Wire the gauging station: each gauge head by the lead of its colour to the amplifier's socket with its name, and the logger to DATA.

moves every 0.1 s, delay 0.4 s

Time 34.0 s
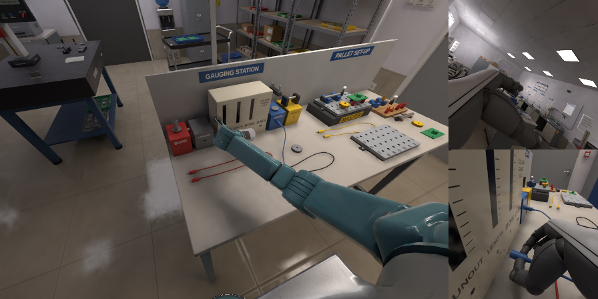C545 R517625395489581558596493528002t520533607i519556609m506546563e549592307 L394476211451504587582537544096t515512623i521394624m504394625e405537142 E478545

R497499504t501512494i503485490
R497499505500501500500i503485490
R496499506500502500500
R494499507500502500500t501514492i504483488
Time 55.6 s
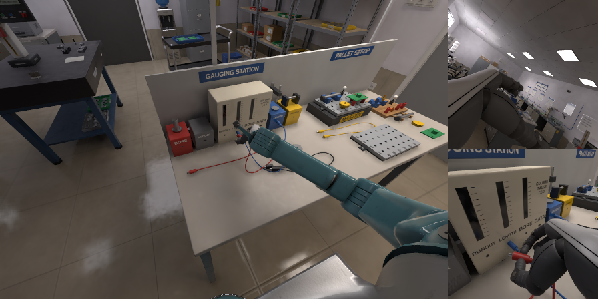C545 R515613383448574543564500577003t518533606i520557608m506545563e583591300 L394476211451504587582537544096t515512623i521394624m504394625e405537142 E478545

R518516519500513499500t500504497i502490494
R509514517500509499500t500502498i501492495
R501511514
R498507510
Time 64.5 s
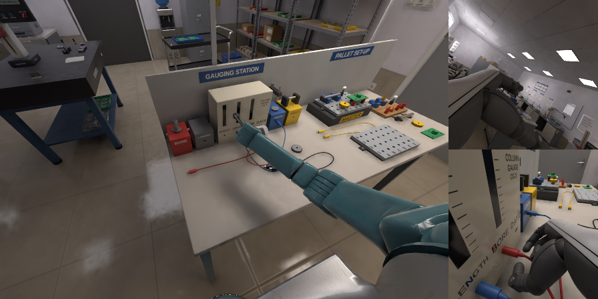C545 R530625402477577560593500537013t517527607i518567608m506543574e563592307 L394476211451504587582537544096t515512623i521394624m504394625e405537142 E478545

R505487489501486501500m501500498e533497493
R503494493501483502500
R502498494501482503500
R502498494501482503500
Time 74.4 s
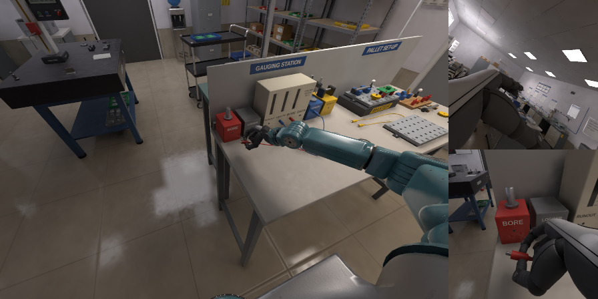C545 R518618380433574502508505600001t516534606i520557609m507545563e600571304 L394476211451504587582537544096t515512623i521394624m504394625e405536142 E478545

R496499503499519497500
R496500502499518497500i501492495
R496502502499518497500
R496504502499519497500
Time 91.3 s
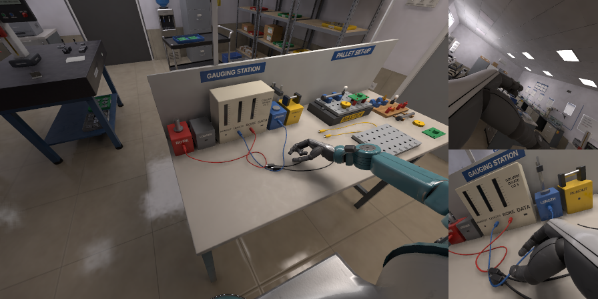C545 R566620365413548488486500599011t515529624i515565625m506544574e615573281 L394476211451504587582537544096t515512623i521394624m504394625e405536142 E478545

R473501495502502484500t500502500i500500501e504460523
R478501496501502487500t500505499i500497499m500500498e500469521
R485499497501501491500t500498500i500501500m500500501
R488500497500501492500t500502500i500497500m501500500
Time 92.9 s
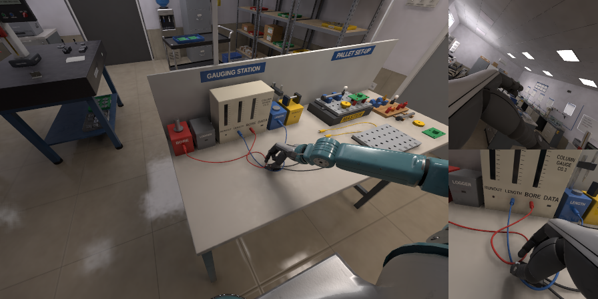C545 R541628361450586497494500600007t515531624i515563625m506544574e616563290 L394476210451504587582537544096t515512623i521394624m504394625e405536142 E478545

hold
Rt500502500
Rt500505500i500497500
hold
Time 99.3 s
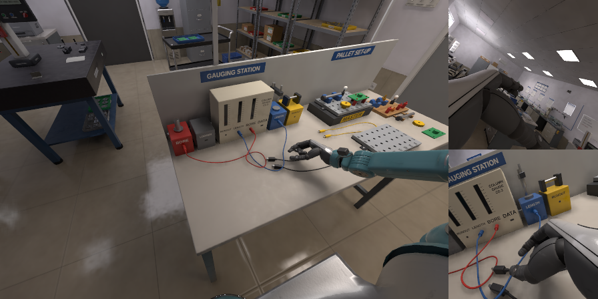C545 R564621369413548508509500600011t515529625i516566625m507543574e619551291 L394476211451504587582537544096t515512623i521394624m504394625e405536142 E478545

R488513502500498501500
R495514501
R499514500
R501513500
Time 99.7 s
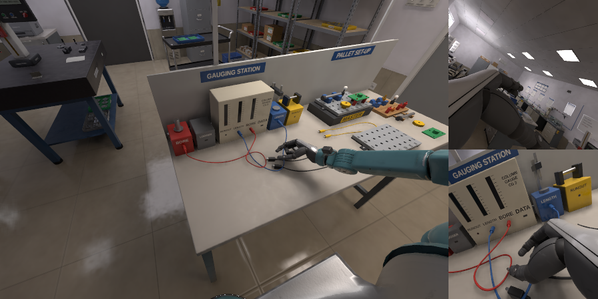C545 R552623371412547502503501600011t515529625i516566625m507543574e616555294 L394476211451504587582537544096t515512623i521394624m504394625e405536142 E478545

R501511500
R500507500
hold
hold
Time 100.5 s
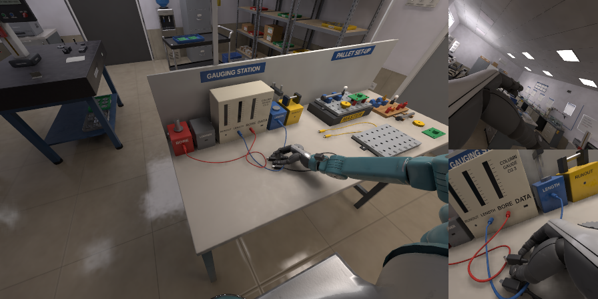C545 R551631371411546501502501600011t515529625i516566625m507543574e611562297 L394476211451504587582537544096t515512623i521394624m504394625e405536142 E478545

Rt500505500i500496500
Rt500505499i500496500
Ri500497499
Rt500508498i501493498m500500499
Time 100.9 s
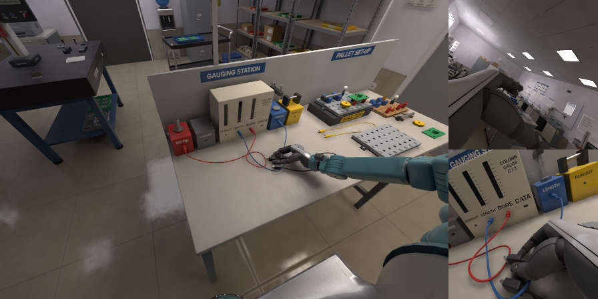C545 R551631371411546501502501600003t515534625i516562625m507543574e611562297 L394476211451504587582537544096t515512623i521394624m504394625e405536142 E478545

Rt501511497i502490497m500500497
hold
Rm500500497
Rm500500497
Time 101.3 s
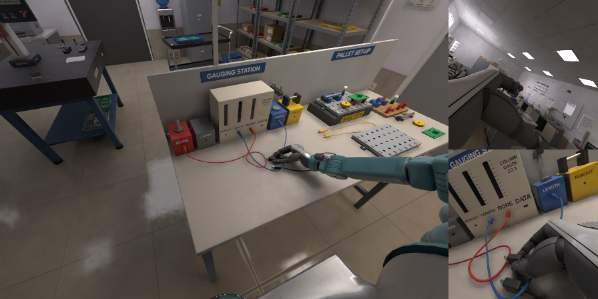C545 R551631371411546501502501600000t515537625i515560626m507544574e611562297 L394476211451504587582537544096t515512623i521394624m504394625e405536142 E478545

Rm500500497
hold
Rm500500497
hold
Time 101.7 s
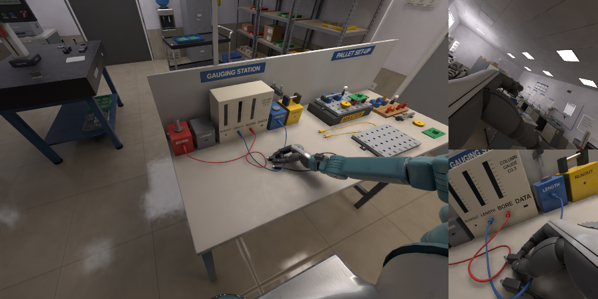C545 R551631371411546501502501600000t515538625i516560626m507544571e611562297 L394476211451504587582537544096t515512623i521394624m504394625e405536142 E478545

R500495501
R499488503500501500500m500500497
R496486512499505502500
R492489525497510504500
R488493534496514506500m500501499
R488493538495516507500
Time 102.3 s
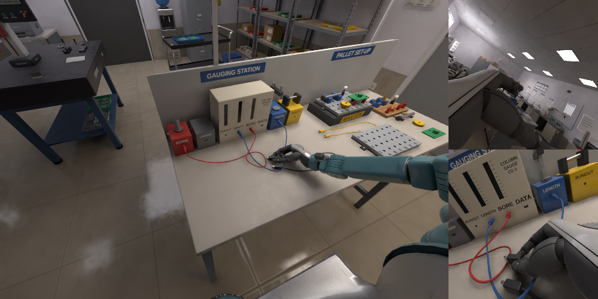C545 R550630371411546501502501600000t515538625i516560626m507544566e612562297 L394476211451504587582537544096t515512623i521394624m504394625e405536142 E478545

R489492536494516508500
R492489534494516508500
R494488530493515508500
R496488527492514509500
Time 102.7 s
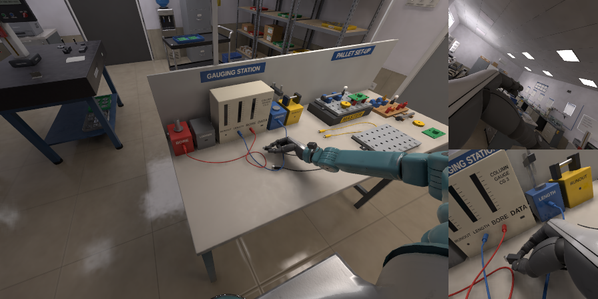C545 R547625382410541513517506598000t515538625i516560626m507544563e610563298 L394476211451504587582537544096t515512623i521394624m504394625e405536142 E478545

R498489523491513510500
R499491520490513510500
R501493517490513510500e486527493
R503494515490512510500e486522496
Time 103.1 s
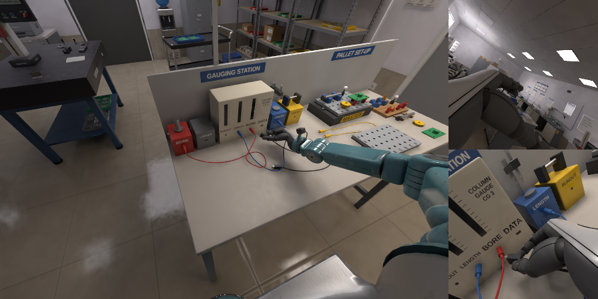C545 R544621395410533527534516593000t515538625i516560626m507545563e605569301 L394476211451504587582537544096t515512623i521394624m504394625e405536142 E478545

R505494513489511511500e488514499
R504495511489510511500e490508501
R504498508489510511500e493505502
R503498506489509511500
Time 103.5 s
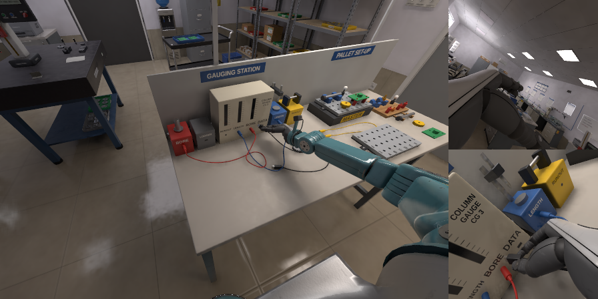C545 R543616404412524541548537580000t515538625i516560626m507545563e600577300 L394476211451504587582537544096t515512623i521394624m504394625e405536142 E478545

R504499504488508512500
R504500502488508512500
R504501501488507513500
R503502499488506513500
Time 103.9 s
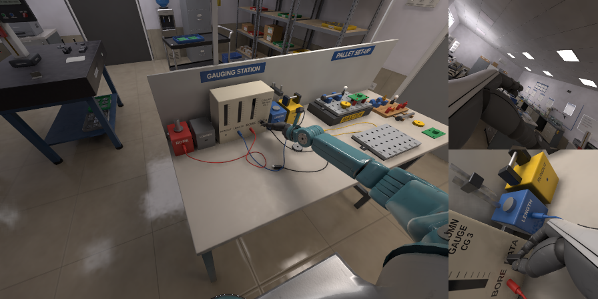C545 R545615409415518550551557565000t515538625i516560626m507545563e596581300 L394476211451504587582537544096t515512623i521394624m504394625e405536142 E478545

R504502498487506513500
R504503496487506513500
R504503494488505513500
R503504492488504513500
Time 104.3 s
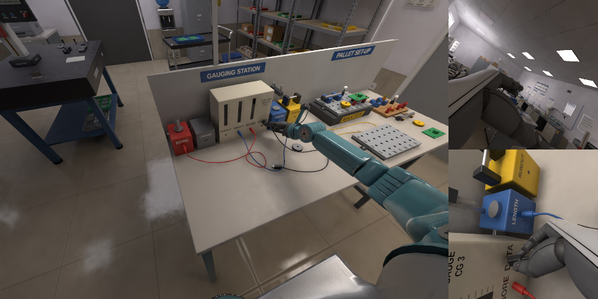C545 R547615409418512556544576548000t513538625i516560626m507545563e595581301 L394476211451504587582537544096t515512623i521394624m504394625e405536142 E478545

R503504491488503513500
R503505490488502514500
R503504489488502514500
R503504487488502515500
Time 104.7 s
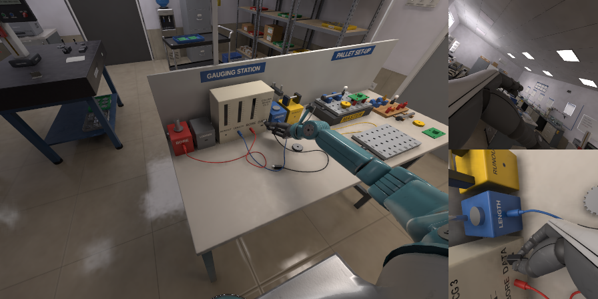C545 R549616407421507561532590530000t514538625i516560626m507545563e595581300 L394476211451504587582537544096t515512623i521394624m504394625e405536142 E478545

R502505490489501513500t503509497
R500507495491501511500
R497508502494501507500t501509497
R496509507
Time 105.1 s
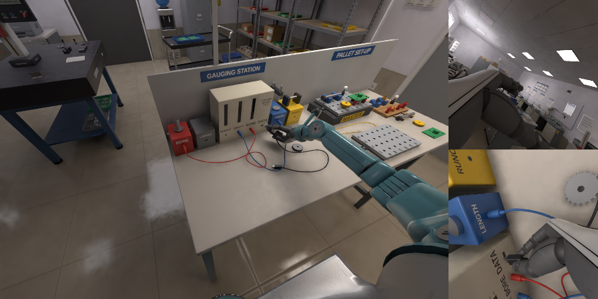C545 R550617403422503563514598513000t514538625i516560626m507545563e597582299 L394476211451504587582537544096t515512623i521394624m504394625e405536142 E478545

R496507508500500501500
hold
R500501501500500500500
hold
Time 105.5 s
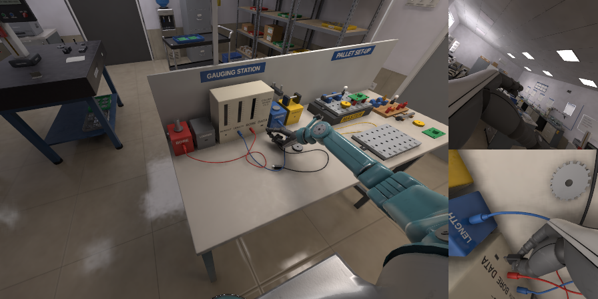C545 R550620402423499564500600501000t515538625i516560626m507545563e595583299 L394476211451504587582537544096t515512623i521394624m504394625e405536142 E478545

R500500500
R499500501
R498499505500501500500
R496499508499502500500
R495498509499502499500
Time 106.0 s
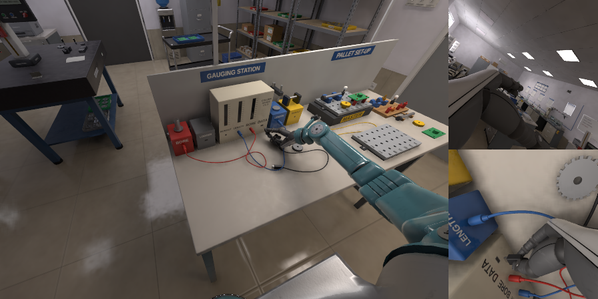C545 R549621403423499564499600501000t515538625i516560626m507545563e592584301 L394476211451504587582537544096t515512623i521394624m504394625e405536142 E478545

R496499507500502499500
R497499506
R498500504
R499500503
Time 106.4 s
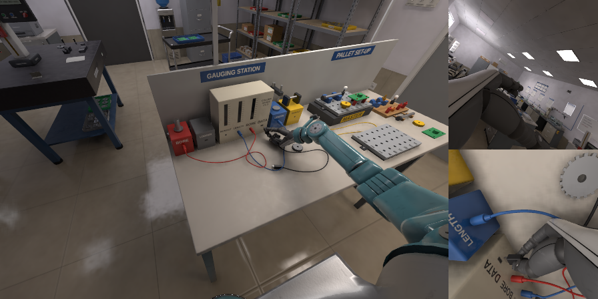C545 R548621405424499565499600501000t515538625i516560626m507545563e591584302 L394476211451504587582537544096t515512623i521394624m504394625e405536142 E478545

R499500502
hold
hold
hold
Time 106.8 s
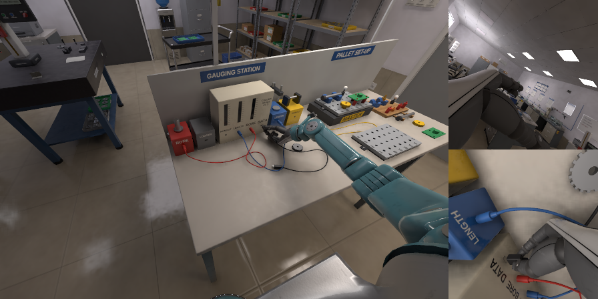C545 R547621408425500566500600501000t515538625i516560626m507545563e588583304 L394476211451504587582537544096t515512623i521394624m504394625e405536142 E478545

R501500499
R501500497
R501501497
R500501497
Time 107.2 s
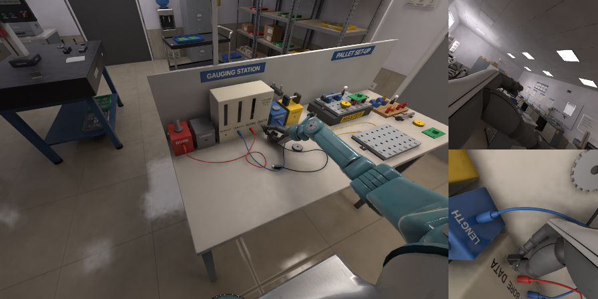C545 R546621408425500566500600501000t514538624i516560626m507545563e588583305 L394476210451504587582537544096t515512623i521394624m504394625e405536142 E478545

R500501499
hold
R499500502
R498500503
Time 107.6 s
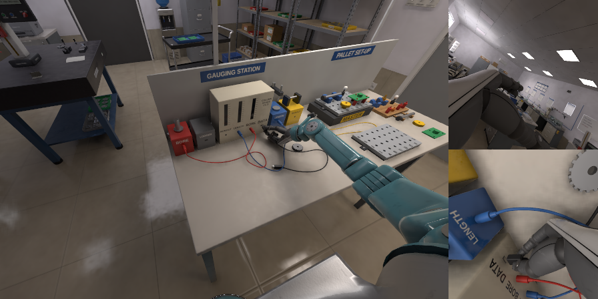C545 R547621407425500566500600501000t514538625i516560626m507545563e589583304 L394476211451504587582537544096t515512623i521394624m504394625e405536142 E478545

hold
R499500502
hold
hold
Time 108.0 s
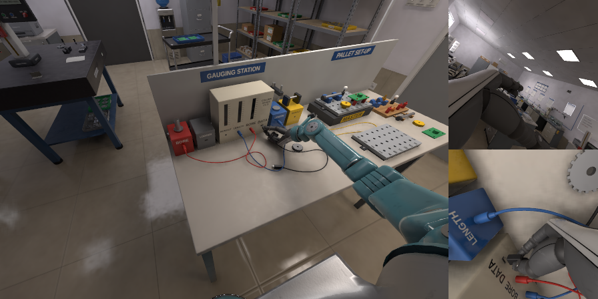C545 R547621407425500566500600501000t514538625i516560626m507545563e589584304 L394476211451504587582537544096t515512623i521394624m504394625e405536142 E478545

hold
R500500501
R499500502
R499500502
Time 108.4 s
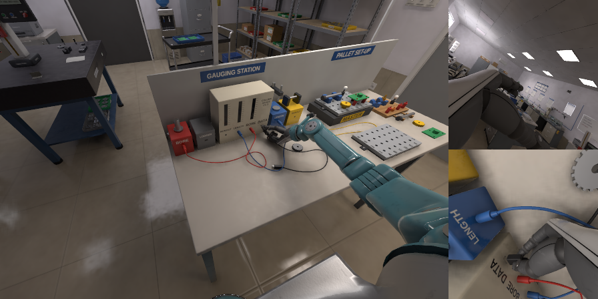C545 R546621408425500566500600501000t514538624i516560626m507545563e588583304 L394476211451504587582537544096t515512623i521394624m504394625e405536142 E478545

hold
hold
R500499503t503509497
R500498504
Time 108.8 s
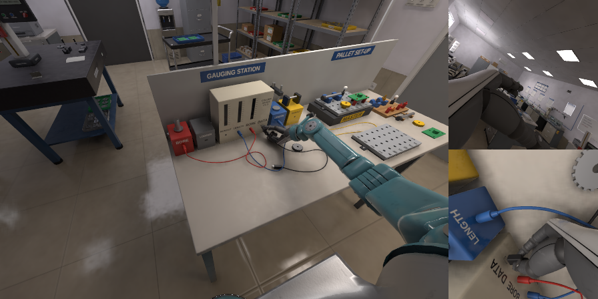C545 R546621408425500566500600501000t514538624i516560626m507545563e587583305 L394476211451504587582537544096t515512623i521394624m504394625e405536142 E478545

R500498504500501500500
R500498504500502500500
R500498504499507501500
R498498503499511501500
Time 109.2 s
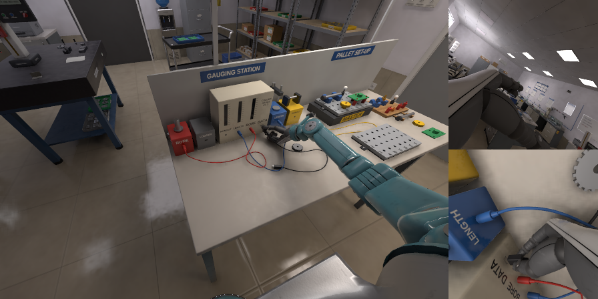C545 R546622409425500566500600500000t513538624i516560626m507545563e587583305 L394476210451504587582537544096t515512623i521394624m504394625e405536142 E478545

R497499501498513501500
R497499500498514501500e509498495
R497499500498514501500
R497499501498513501500
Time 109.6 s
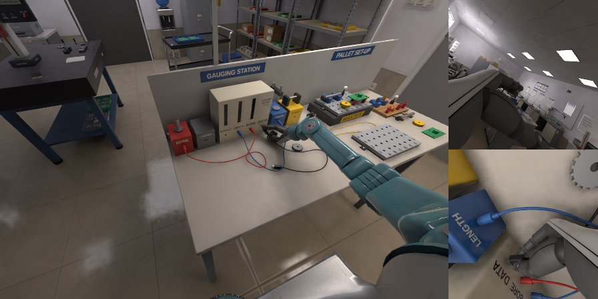C545 R546621410429501570500600499000t513539624i516560626m507545563e588583305 L394476210451504587582537544096t515512623i521394624m504394625e405536142 E478545

R496498501498513501500e494509496
R494497501499513501500e476527490
R496497502499514501500e458539486
R499499501498515501500e448538486
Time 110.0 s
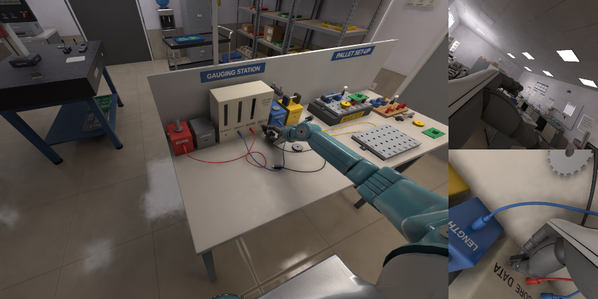C545 R546621409443502582499600496000t513538624i516560626m507545563e591583302 L394476211451504587582537544096t515512623i521394624m504394625e405537142 E478545

R500499502498515501500e445528490
R500500502498515501500e446519494
R500500502498511500500e461510497
hold
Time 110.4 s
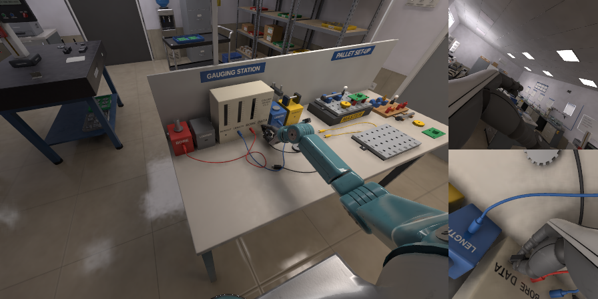C545 R545621409459504591497600494000t514538624i516560626m507545563e583592298 L394476211451504587582537544096t515512623i521394624m504394625e405536142 E478545

R501500502500502500500
hold
hold
hold
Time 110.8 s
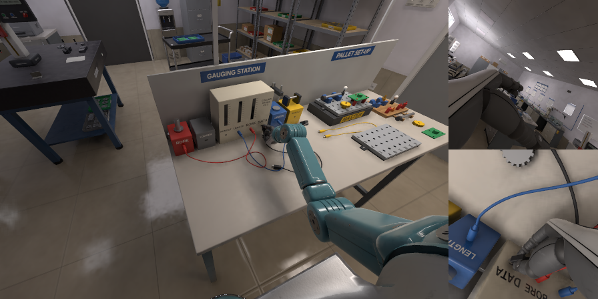C545 R545621410474507596495600491000t513538624i516560626m507545563e564601295 L394476211451504587582537544096t515512623i521394624m504394625e405536142 E478545

R502500499t502510497i501489497
R503499495t503511496i502488496e496504494
R503500492t503512496e494506492
R502500492e494505493
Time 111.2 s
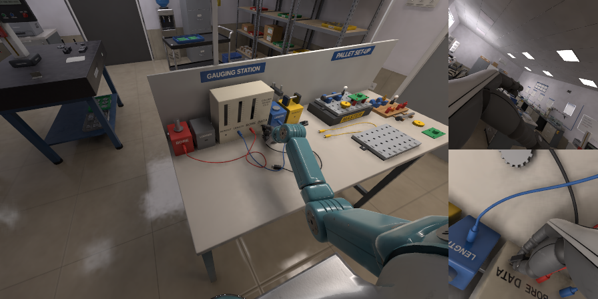C545 R545621409474507596495599491000t513538624i516560626m507545563e562601295 L394476211451504587582537544096t515512623i521394624m504394625e405536142 E478545

R502500495i501488496e497503496
R501500498
hold
hold
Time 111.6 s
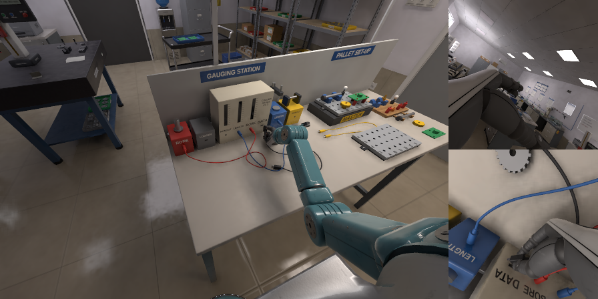C545 R546621407475507597495600492000t514538624i517560626m507545563e561603293 L394476211451504587582537544096t515512623i521394624m504394625e405536142 E478545

hold
hold
R500500501500497500500
R501500501500494500500e501498503
R502500502500491500500e499497504
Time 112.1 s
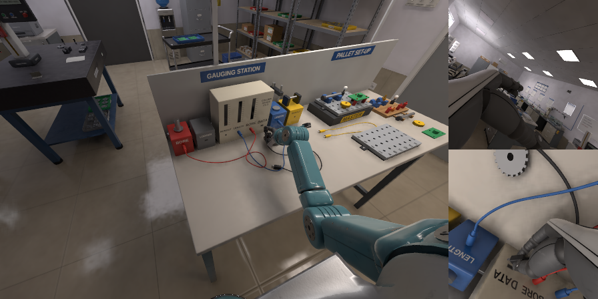C545 R546621406475507597495600492000t514538624i516560626m507545563e560604292 L394476211451504587582537544096t515512623i521394624m504394625e405536142 E478545

R501500503500489499500e498497506
R501500503501489499500e500496507
R501500503501489499500
R502501503501489499500
